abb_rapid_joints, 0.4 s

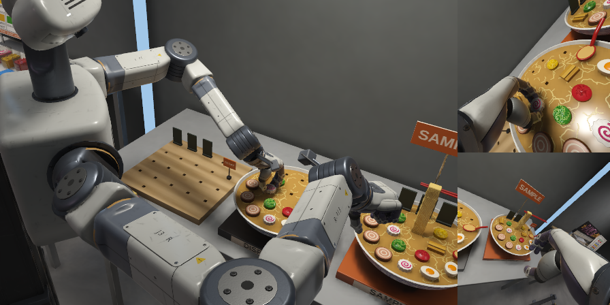R joints 122 72 -124 114 62 -46 50, 580 -329 310, 21 2 -98, 97 9 21, 35, tips 15 22 125, 24 71 125, 7 71 125, -10 40 66, -22 39 60. L joints 89 19 -115 97 46 -73 108, 584 56 115, 2 1 -100, -96 -27 -2, 26, tips 16 -28 124, 24 -69 125, 6 -67 125, -10 -43 56, -22 -41 51. Torso joints 778. Base. Camera 44 -757 888, 36 74 -56, 91 -42 3
T_ROB_R: MoveAbsJ [122.4,71.7,-123.5,114.2,61.9,-46.0,50.4], vmax, fine, tool0;
T_ROB_R: g_MoveTo 34.8;
T_ROB_R: Set_thumb [15.1,21.5,124.5];
T_ROB_R: Set_index [24.3,71.5,125.3];
T_ROB_R: Set_middle [6.9,71.1,124.8];
T_ROB_R: Set_ring [-10.1,40.3,65.8];
T_ROB_R: Set_little [-21.5,39.4,59.6];
T_ROB_L: MoveAbsJ [89.4,19.3,-114.6,96.7,46.2,-73.5,108.4], vmax, fine, tool0;
T_ROB_L: g_MoveTo 25.7;
T_ROB_L: Set_thumb [15.5,-27.6,124.2];
T_ROB_L: Set_index [24.0,-69.3,125.3];
T_ROB_L: Set_middle [6.3,-67.2,125.2];
T_ROB_L: Set_ring [-10.0,-42.9,56.0];
T_ROB_L: Set_little [-21.7,-41.4,51.0];
Set_torso [777.7];
Set_base [0.0,0.0,0.0];

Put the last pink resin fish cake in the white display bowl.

T_ROB_R: MoveAbsJ [122.5,71.7,-123.5,114.2,62.0,-45.9,50.4], vmax, fine, tool0;
T_ROB_R: g_MoveTo 34.9;
T_ROB_R: Set_thumb [15.1,21.3,124.6];
T_ROB_R: Set_index [24.3,70.9,125.3];
T_ROB_R: Set_middle [6.9,70.6,124.9];
T_ROB_R: Set_ring [-10.1,40.2,65.5];
T_ROB_R: Set_little [-21.1,39.5,59.1];
T_ROB_L: MoveAbsJ [88.7,19.1,-114.8,96.1,45.7,-73.2,108.6], vmax, fine, tool0;
T_ROB_L: g_MoveTo 11.1;
T_ROB_L: Set_thumb [17.6,-48.8,117.9];
T_ROB_L: Set_index [22.8,-57.6,122.4];
T_ROB_L: Set_middle [6.0,-56.7,121.3];
T_ROB_L: Set_ring [-10.1,-43.2,55.9];
T_ROB_L: Set_little [-21.3,-41.4,51.0];
